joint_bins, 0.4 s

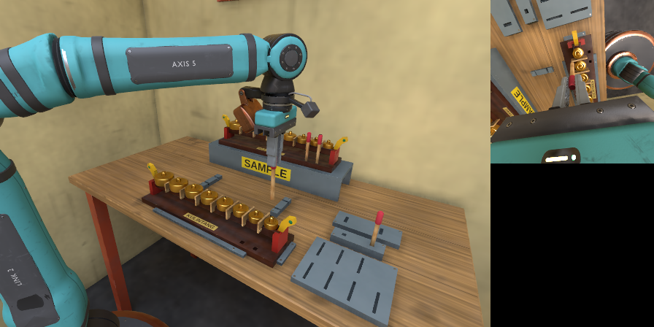R joints 11 -11 98 0 92 -125, 533 -92 239, 1 0 -100, -91 -41 -1, 12. Base. Camera 180 -533 479, 48 78 -41, 85 -52 1

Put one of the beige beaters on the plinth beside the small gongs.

129 108 166 128 110 126 0 128 128 128
